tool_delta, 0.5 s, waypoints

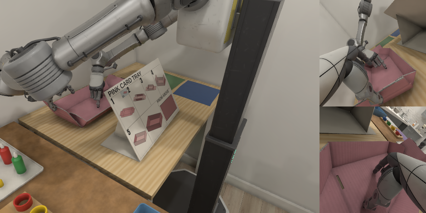R -276 612 978, 0 100 -1, 1 -1 -100, 53, tips 11 3 134, 16 97 136, 7 47 79, -11 44 70. L -377 498 781, 20 92 34, -46 39 -79, 60, tips 10 1 134, 16 -104 135, 7 -47 81, -11 -43 72. Base. Camera 630, 4 54 84, 100 -7 0

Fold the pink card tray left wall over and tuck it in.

R501500505501500500502t500500500i500503500m500500500r500500500 L500518468490500500508t499506500i500495500m500500500r500500500 B500500500
